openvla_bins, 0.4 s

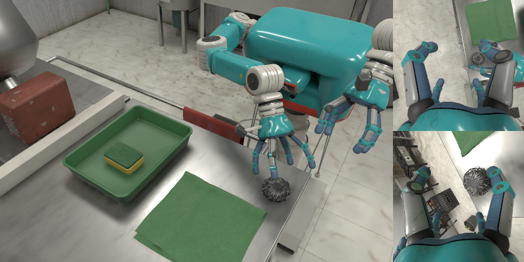R 207 86 787, 21 98 3, 50 -14 86, 121, tips 0 -68 124, 68 0 124, 0 67 123, -67 0 123. L 296 15 664, -39 89 22, -91 -35 -21, 96, tips 0 54 123, 55 0 123, 0 -55 123, -55 0 123. Camera 672, 0 -76 -65

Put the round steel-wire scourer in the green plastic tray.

131 135 116 127 128 128 246 128 128 128 128 128 128 128 128 128 128 128 128 128 128 128 128 128 128 194 128 128 128 128 128 128 128 128 128 128 128 128
